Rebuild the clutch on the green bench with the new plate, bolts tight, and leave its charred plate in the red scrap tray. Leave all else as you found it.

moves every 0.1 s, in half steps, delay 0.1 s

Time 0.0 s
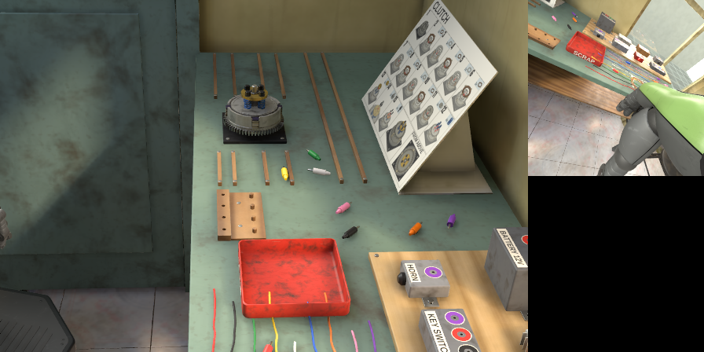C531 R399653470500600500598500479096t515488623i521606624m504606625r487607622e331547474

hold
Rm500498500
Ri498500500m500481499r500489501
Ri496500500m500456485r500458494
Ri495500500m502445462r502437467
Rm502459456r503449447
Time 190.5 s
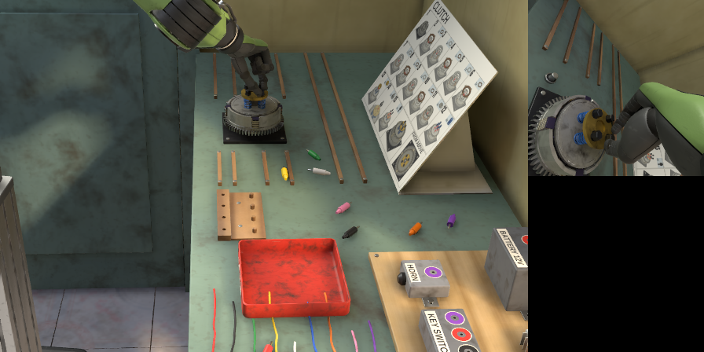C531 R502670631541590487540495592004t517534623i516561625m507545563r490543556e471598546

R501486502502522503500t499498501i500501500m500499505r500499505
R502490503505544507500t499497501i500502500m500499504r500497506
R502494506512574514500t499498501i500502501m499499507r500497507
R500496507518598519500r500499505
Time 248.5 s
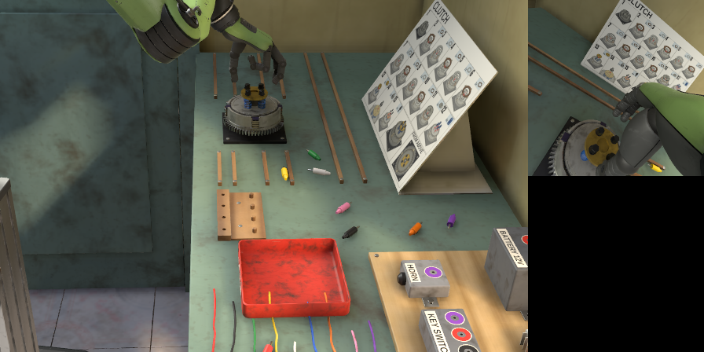C531 R498666634503600499600497500074t515502625i524591626m506591625r490540566e461612560

Rt500489499i493512499m499458470
Rt500488498i493511498m500461456
hold
Ri498502499m501494482
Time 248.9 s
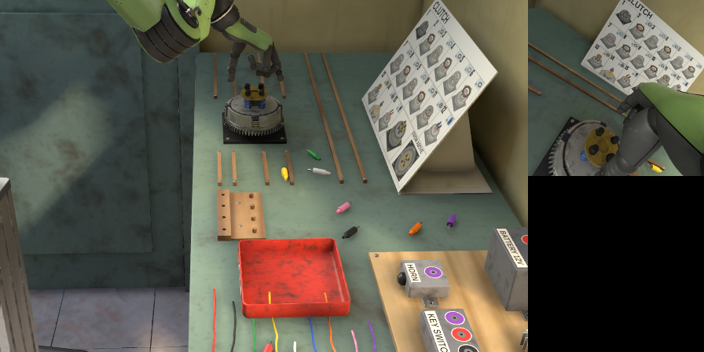C531 R498666634503600499600497500070t515492624i517604625m505550596r490540566e461612560

Rm500498493
Rm500500495
hold
hold
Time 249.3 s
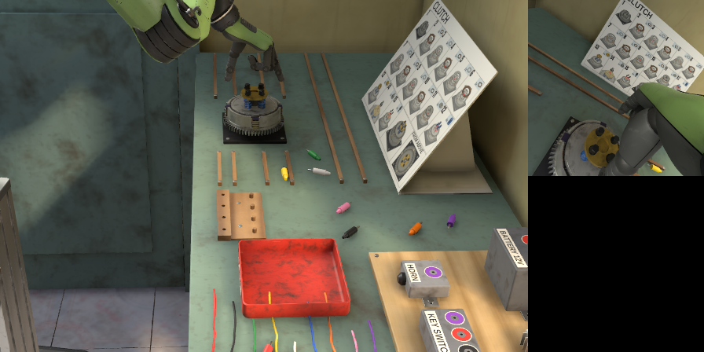C531 R498666634503600499600497500070t515488623i515604624m506543576r490540566e461612560

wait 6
R500500500500498500500t500514502i500492501
R501500502499494498500t500518502i500488501
R501500502497492499500t500516501i500489500
R501500502497494499500t500512500i500494499
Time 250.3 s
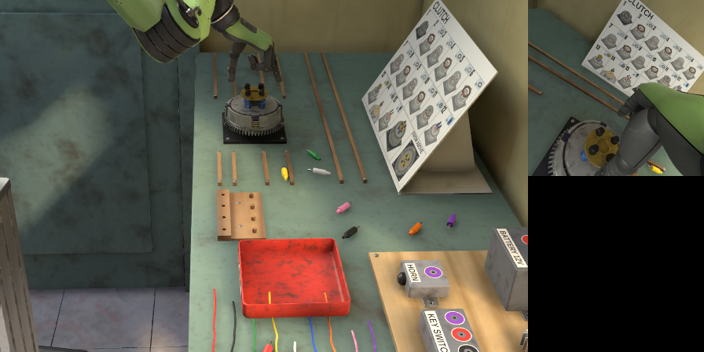C531 R498666634504600499600496502056t515499624i515596627m506544575r490540566e461612560

R502500503497494499500t500512500i500492499
R502500503499494498500t500514500i500488500
R502500503499494498500t500512500i500489500
R502500503497492499500t500509500i500488500
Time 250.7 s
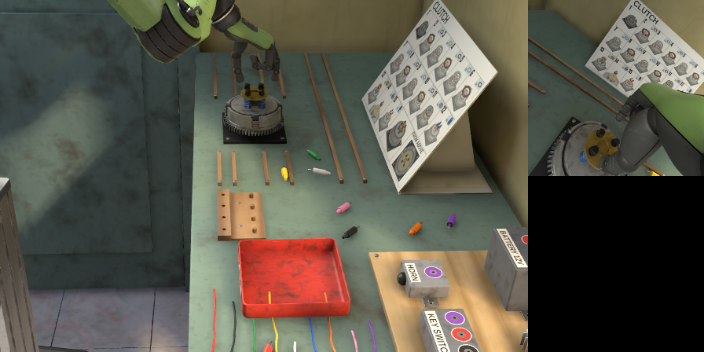C531 R499666635504600497600496506034t515515625i515584625m506544575r490540566e461612560

R502500503497492499500t500508500i500488500
R502500503499494498500t500509500i500488500
R502500503499494498500t501503499i500495499r500500499
R502500503497494499500t502517495i502483495m500500497r500500498
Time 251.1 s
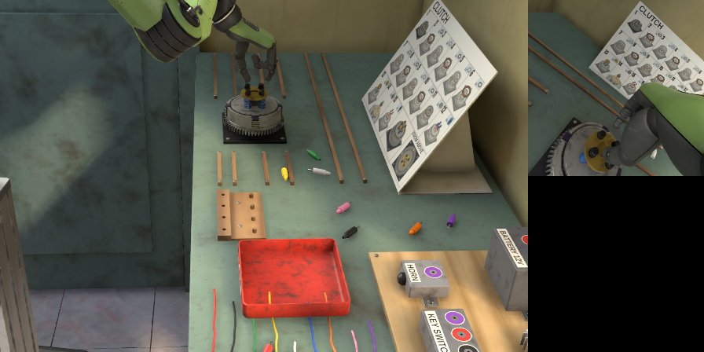C531 R500666635505600496599496512013t515528625i515568626m506544574r490540566e462611560

R501500504497494499500t500503499i500496499m500500499r500500499
R501500504497494499500t501514496i502485496m500500498r500500498
R501500504499492498500t499494502i499505502m500500502r500500501
R502500503499492498500t500503499i500497499m500500501r500500501
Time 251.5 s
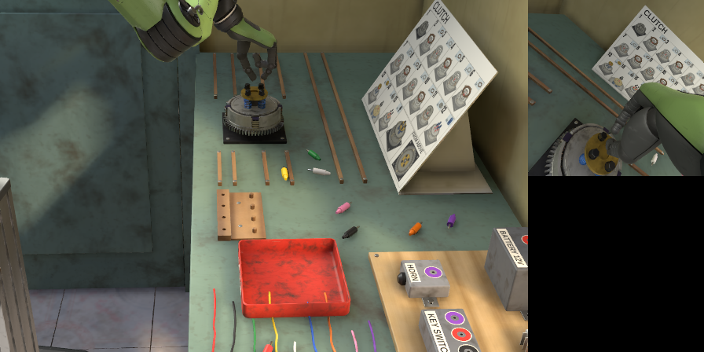C531 R500666636505600494599496516000t516536622i516558623m506544573r490540565e462612561

R501500502499494498500t501513495i502488495m500500498r500501498
R501500502497494499500t500495502i499505502m500500501r500500501
R502500503497492499500m500500501
R503500505499492498500
